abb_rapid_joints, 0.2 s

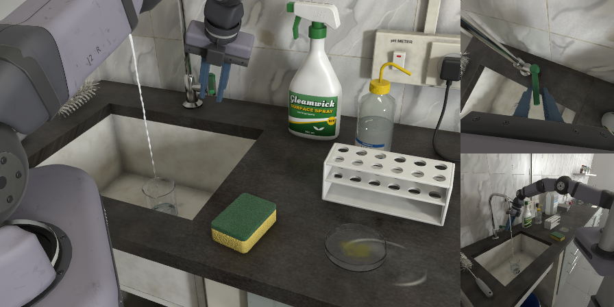R joints -49 66 45 23 54 -22, 426 549 925, -6 41 -91, 86 -45 -26, 26. Torso joints 844. Camera 172 -354 1346, 26 81 -53, 94 -34 -6
MoveAbsJ [-48.8,65.8,45.4,22.9,54.3,-22.2], vmax, fine, tool0;
g_MoveTo 26.2;
Set_torso [844.4];

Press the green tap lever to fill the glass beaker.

MoveAbsJ [-48.6,66.3,44.4,22.7,54.4,-21.7], vmax, fine, tool0;
g_MoveTo 25.1;
